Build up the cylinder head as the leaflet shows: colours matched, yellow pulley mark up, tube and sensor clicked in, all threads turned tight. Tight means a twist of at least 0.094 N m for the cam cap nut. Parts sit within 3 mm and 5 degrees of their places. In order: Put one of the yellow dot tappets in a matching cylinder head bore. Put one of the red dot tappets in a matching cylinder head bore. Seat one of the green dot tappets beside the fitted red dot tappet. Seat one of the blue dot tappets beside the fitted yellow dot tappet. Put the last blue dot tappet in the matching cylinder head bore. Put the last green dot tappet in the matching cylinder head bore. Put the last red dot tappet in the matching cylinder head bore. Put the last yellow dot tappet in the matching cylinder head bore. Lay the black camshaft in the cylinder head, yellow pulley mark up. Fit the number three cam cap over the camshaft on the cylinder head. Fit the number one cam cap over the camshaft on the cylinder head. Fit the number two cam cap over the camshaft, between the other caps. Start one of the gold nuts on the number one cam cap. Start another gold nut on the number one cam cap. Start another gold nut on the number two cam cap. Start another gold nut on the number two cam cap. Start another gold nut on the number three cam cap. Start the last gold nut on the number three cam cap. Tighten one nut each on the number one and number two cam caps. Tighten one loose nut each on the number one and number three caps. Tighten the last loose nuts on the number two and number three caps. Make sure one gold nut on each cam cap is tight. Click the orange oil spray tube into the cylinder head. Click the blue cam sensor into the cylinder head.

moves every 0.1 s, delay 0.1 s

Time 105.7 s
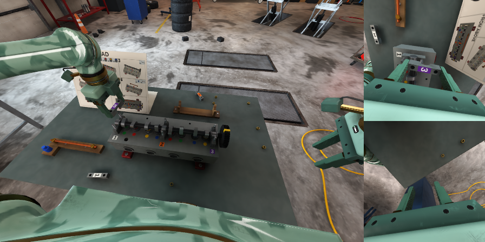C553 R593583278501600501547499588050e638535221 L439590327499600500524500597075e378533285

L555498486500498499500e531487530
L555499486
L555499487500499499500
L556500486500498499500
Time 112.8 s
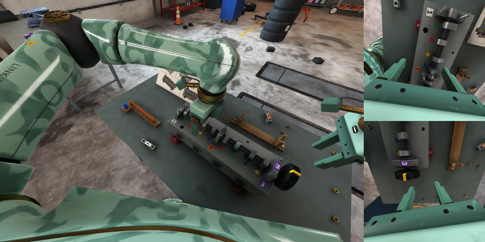C553 R593583278501600501547499588050e638535218 L519590307501600500565500576092e449527316

B500500560
B500499550
B500499540
B500500528
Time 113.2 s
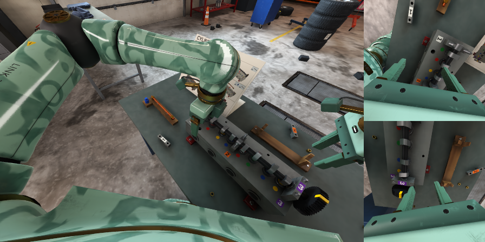C553 R593583278501600501547499588050e638535221 L519590307501600500565500576092e447527315

B500500516
hold
hold
hold
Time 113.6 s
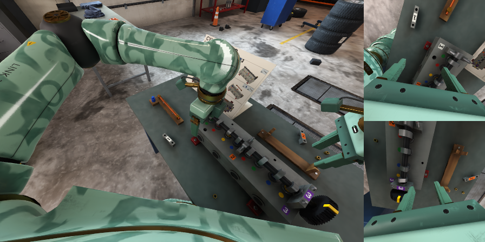C553 R593583278501600501547499588050e638535222 L519590307501600500565500576092e447527315

hold
hold
L496503500500505500500
L492507501500511500500
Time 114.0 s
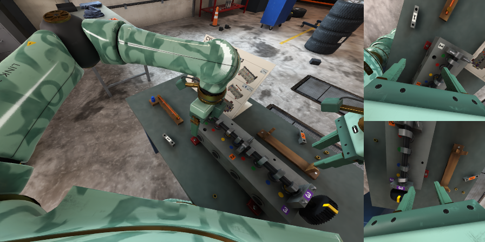C553 R593583278501600501547499588050e638535221 L519590307500600500566500576092e447527315

L485513503500520500500
L479517506500528500500
L475521506500534500500
L474523506500536501500
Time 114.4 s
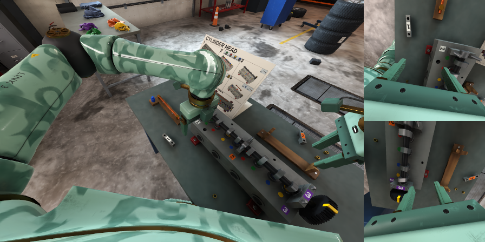C553 R593583278501600501547499588050e638535221 L512596309501600500586500550092e441534316

L474524506501537501500
L474524505501537500500
L473526506500537500500
L472528506500537501500
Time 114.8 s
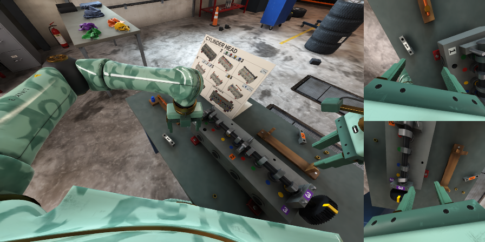C553 R593583278500600501547499588050e638535221 L501606312501600500600499499092e430546315

L473529506500537501500
L474528506500536500500
L476526505500533500500
L480522505501529500500e482523487
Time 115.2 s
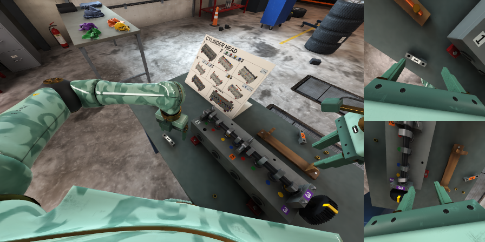C553 R593583278501600501547499588050e638535221 L490618314500600499586499450092e419559310

L486517503501521500500
L491510502500513500500
L496504501500506500500
hold
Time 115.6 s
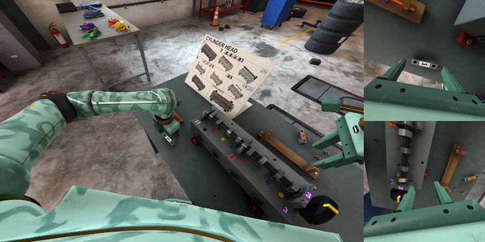C553 R593583278501600501547499588050e638535221 L485624316500600500570499428092e413565306

hold
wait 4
L499504499
L499510498
L499516497500500501500
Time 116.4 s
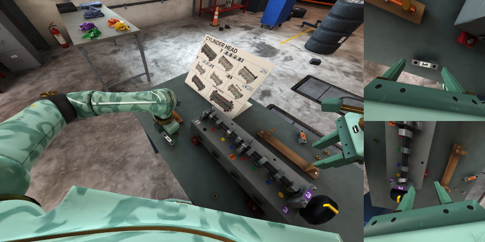C553 R593583278501600501547499588050e638535221 L485625316500600500569500428092e413566306

L500519497
L500516497
L500511497
L500505499
